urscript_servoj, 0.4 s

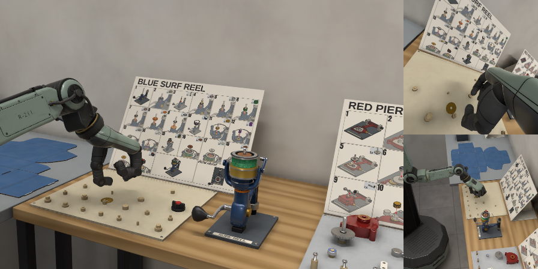R joints -47 1 99 -19 -64 29, 460 350 50, 5 1 -100, 93 36 5, 14, tips 22 33 129, 24 80 131, 8 52 89, -13 48 80. Torso joints 730. Base. Camera 360 -660 440, 28 93 -25, 96 -28 5
servoj([-0.8282, 0.0145, 1.7257, -0.3265, -1.1185, 0.5045])
rq_move(223)
set_thumb([0.022, 0.033, 0.129])
set_index([0.024, 0.080, 0.131])
set_middle([0.008, 0.052, 0.089])
set_ring([-0.013, 0.048, 0.080])
set_torso([0.730])
set_base([0.000, 0.000, 0.0000])

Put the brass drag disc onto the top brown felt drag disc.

servoj([-0.9253, 0.0171, 1.6290, -0.4245, -1.0807, 0.6993])
set_middle([0.008, 0.052, 0.090])
set_base([0.000, 0.000, -0.0003])
